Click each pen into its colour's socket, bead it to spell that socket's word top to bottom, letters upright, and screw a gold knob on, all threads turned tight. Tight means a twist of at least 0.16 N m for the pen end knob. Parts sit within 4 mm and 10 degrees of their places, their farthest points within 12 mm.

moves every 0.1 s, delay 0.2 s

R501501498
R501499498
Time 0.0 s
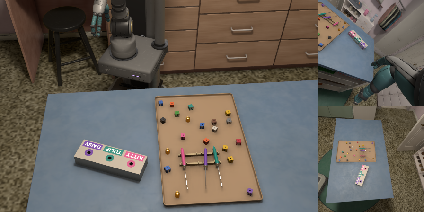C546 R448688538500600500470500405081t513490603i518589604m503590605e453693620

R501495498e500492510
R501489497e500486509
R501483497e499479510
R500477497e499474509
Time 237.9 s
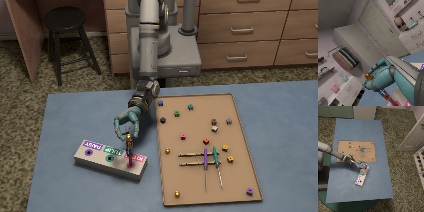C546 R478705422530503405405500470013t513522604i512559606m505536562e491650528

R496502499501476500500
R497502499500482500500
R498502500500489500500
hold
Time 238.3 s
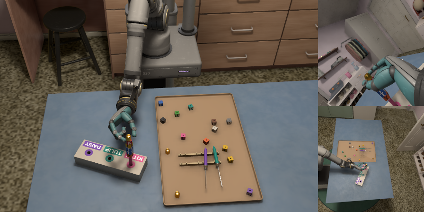C546 R478705422554503416416500446011t513522604i512556606m505536562e485651528

hold
hold
hold
hold
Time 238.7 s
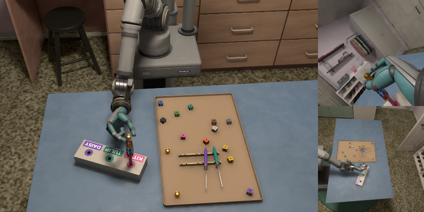C546 R477705422561503421421500439011t513522604i512556606m505536562e482652528

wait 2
Rt500504500i501494500
R501501499
Rt500504500i501494500
Rt500504500i500499499
Rt500504500
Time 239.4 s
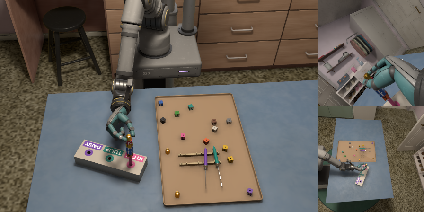C546 R477705422561503421421500439006t513526604i513553606m505536562e482652528

Rt500504500
Rt500505498i501490498
Rt502517493i504478492m500500498
Rt503528486i506468484m500500497
Rt504530484i504467481
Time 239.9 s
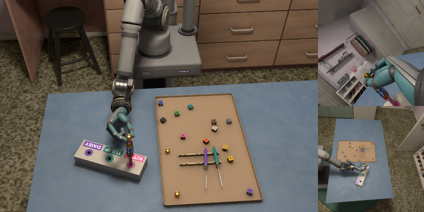C546 R478705422561503421421500439003t513529604i513552606m505536562e482652528

Rt504530484m500500497
hold
Rt505530484m500500497
hold
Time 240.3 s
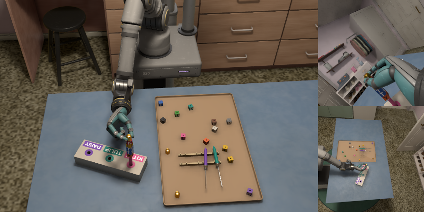C546 R478705422561503421421500439001t513530604i514550605m505536559e482652528

hold
R501501501500505500500m500500497
R501501501500510500500
R501501501500510500500
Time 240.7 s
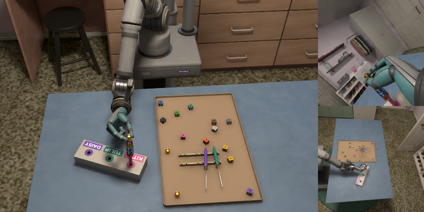C546 R477705422561503421421500439001t513530604i514550605m506536556e482652528

R501501501500507500500
Rm500501499
R500501500t505527486i506470484
Rt504520491i504477489m500501499
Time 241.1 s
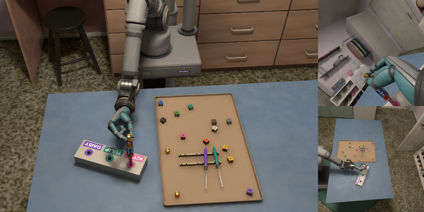C546 R478705422554503416416500446001t513530604i514551605m506536554e484651528

Rt503512496i503484494m500501499
R500501500500503500500
R501501500500509500500t503513495
R501500501500511500500
R501500501
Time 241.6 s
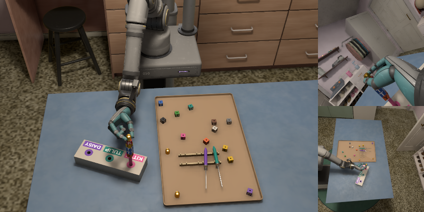C546 R478705422551503414414500449003t513530604i515551606m506538552e485651528

R500500501500505500500
Rt503516494i501479491
Rt503519492i502476489
Rt504522490i502473486
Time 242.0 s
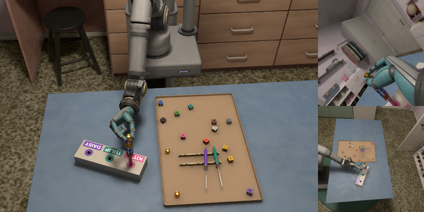C546 R478705422544504410410500456002t513530604i516551606m506538552e487650528

R500500500500501500500t505527487i503469483
R500500500500506500500t505524489i505472486
R501501501500511500500t504516494i503479491
Rt504513496i503484494
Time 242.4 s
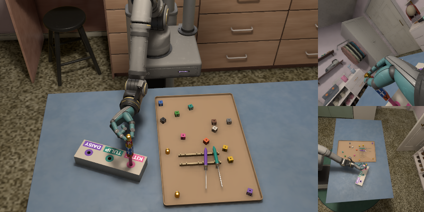C546 R478705422543504410410500457002t513530603i513551606m506538552e487650528

R501501501500507500500
Rt504516494i502479491
Rt503513495i501482493
Ri502483493
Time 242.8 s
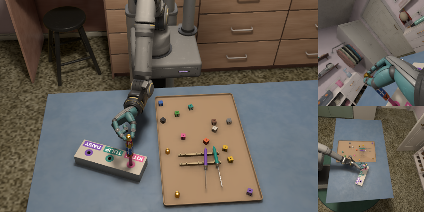C546 R478705422535504406406500465002t513530604i514551606m506538552e490650528

Rt504516494i504480492
R500501500500503500500t504513496i503483494
R501501500500509500500
R501501500500511500500i503483493
R501501500500509500500
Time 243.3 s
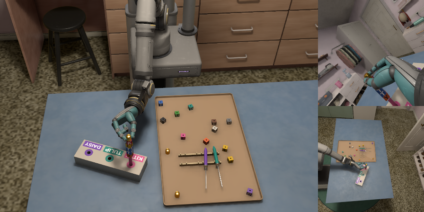C546 R478705422534504406406500466002t513530604i513551606m506538552e490650528

hold
hold
hold
hold
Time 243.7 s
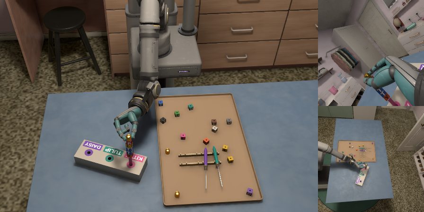C546 R478705422525504403403500475002t513530604i513551606m506538552e492651527

R500501500500506500500
R501501501500511500500
R502501501500511500500
hold
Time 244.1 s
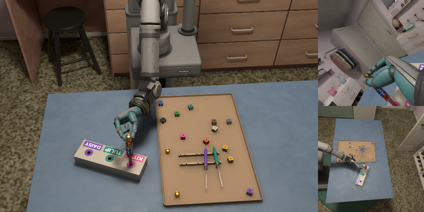C546 R478705422522504403402500478003t513530604i513551606m506538552e493651527

R500501500
Rt503514495i503481493
R499501500500501500500i503481492
Rt503515495i504480492
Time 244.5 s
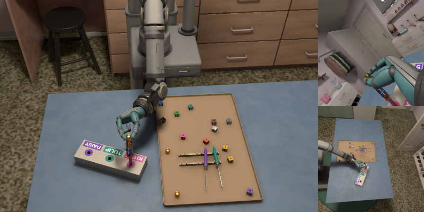C546 R478705422515504401401500485003t513530604i513552606m506538552e495651526

Rt503515494i504479491
R500501500500504500500t503516494i503478491
R501499500499509500500t503520492i500474487
R502500500499511500500t504521491i503473487
R501501500500509500500t505522490i504473486
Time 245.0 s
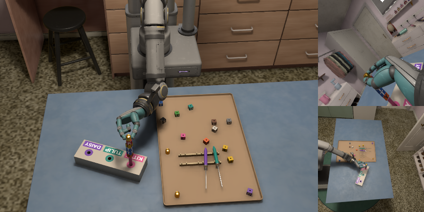C546 R478705422513504401401500487002t513530604i515552606m506538552e495652526

R501501499t505526488i505472485
Rt506529485i507470483
Rt506530484i507470482
hold
